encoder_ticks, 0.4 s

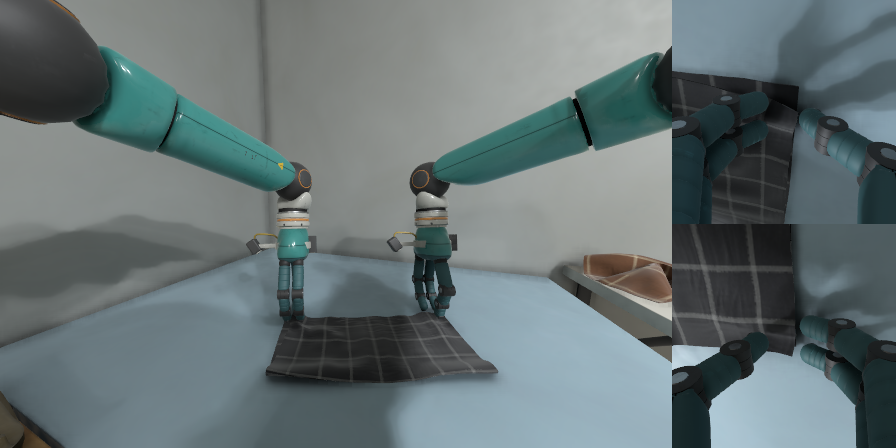R joints 103 52 -93 67 106 -80 38, 571 -226 -13, -18 -1 -98, 98 -5 -18, 22, tips 0 -20 145, 12 20 147, -12 20 147. L joints 110 23 -99 46 -65 79 38, 584 33 -14, -17 -1 -98, 98 -5 -17, 22, tips 0 20 145, 12 -19 146, -12 -19 146. Torso joints 424. Base. Head -5 8. Camera 194 -8 197, 99 -9 -14, -9 -100 0
3219,2635,990,2816,3253,1142,2478,22,0,-20,145,12,20,147,-12,20,147,3299,2315,923,2567,1312,2950,2482,22,0,20,145,12,-19,146,-12,-19,146,424,0,0,2048,1991,2140

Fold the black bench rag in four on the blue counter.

3218,2650,994,2840,3218,1190,2497,22,0,-21,145,12,19,147,-12,19,147,3309,2331,912,2605,1280,2896,2508,22,0,20,145,12,-19,146,-12,-19,147,424,0,0,2048,1992,2140
